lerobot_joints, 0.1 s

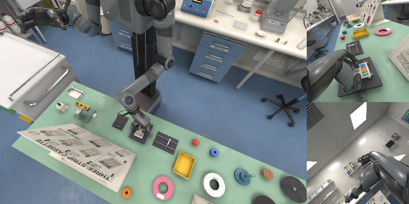R joints 3 15 -35 137 -33 -29 115, 485 -14 505, 50 86 11, 78 -50 38, 96, tips 17 -13 122, 29 106 124, 6 107 125, -18 107 121. L joints -2 15 -12 93 -24 -92 128, 481 391 19, 34 7 -94, 32 -95 5, 8, tips 18 -29 105, 25 -63 107, 6 -44 75, -13 -41 67. Torso joints 773. Camera 683 572 825, -44 -25 -87, -56 83 5
{"right_j1.pos": 2.7, "right_j2.pos": 15.1, "right_j3.pos": -34.5, "right_j4.pos": 136.8, "right_j5.pos": -33.3, "right_j6.pos": -28.7, "right_j7.pos": 115.0, "right_grip.pos": 100, "right_thumb_x.pos": 16.8, "right_thumb_y.pos": -12.7, "right_thumb_z.pos": 121.9, "right_index_x.pos": 29.1, "right_index_y.pos": 105.9, "right_index_z.pos": 123.5, "right_middle_x.pos": 5.6, "right_middle_y.pos": 107.0, "right_middle_z.pos": 124.6, "right_ring_x.pos": -18.0, "right_ring_y.pos": 106.8, "right_ring_z.pos": 121.1, "left_j1.pos": -1.7, "left_j2.pos": 15.1, "left_j3.pos": -12.3, "left_j4.pos": 93.0, "left_j5.pos": -24.5, "left_j6.pos": -91.5, "left_j7.pos": 128.1, "left_grip.pos": 9, "left_thumb_x.pos": 18.3, "left_thumb_y.pos": -28.7, "left_thumb_z.pos": 105.5, "left_index_x.pos": 25.5, "left_index_y.pos": -63.3, "left_index_z.pos": 107.0, "left_middle_x.pos": 5.6, "left_middle_y.pos": -43.6, "left_middle_z.pos": 74.6, "left_ring_x.pos": -13.1, "left_ring_y.pos": -40.6, "left_ring_z.pos": 66.8, "t1.pos": 773.4}

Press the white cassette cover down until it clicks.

{"right_j1.pos": 3.4, "right_j2.pos": 14.9, "right_j3.pos": -34.6, "right_j4.pos": 136.3, "right_j5.pos": -33.2, "right_j6.pos": -29.1, "right_j7.pos": 115.0, "right_grip.pos": 100, "right_thumb_x.pos": 16.8, "right_thumb_y.pos": -12.7, "right_thumb_z.pos": 121.9, "right_index_x.pos": 29.1, "right_index_y.pos": 105.9, "right_index_z.pos": 123.5, "right_middle_x.pos": 5.6, "right_middle_y.pos": 107.0, "right_middle_z.pos": 124.6, "right_ring_x.pos": -18.0, "right_ring_y.pos": 106.8, "right_ring_z.pos": 121.1, "left_j1.pos": -1.3, "left_j2.pos": 15.1, "left_j3.pos": -12.3, "left_j4.pos": 91.0, "left_j5.pos": -23.9, "left_j6.pos": -90.6, "left_j7.pos": 128.5, "left_grip.pos": 18, "left_thumb_x.pos": 16.3, "left_thumb_y.pos": -23.1, "left_thumb_z.pos": 109.6, "left_index_x.pos": 26.0, "left_index_y.pos": -70.5, "left_index_z.pos": 110.6, "left_middle_x.pos": 5.6, "left_middle_y.pos": -43.4, "left_middle_z.pos": 73.9, "left_ring_x.pos": -13.2, "left_ring_y.pos": -40.6, "left_ring_z.pos": 67.0, "t1.pos": 772.4}
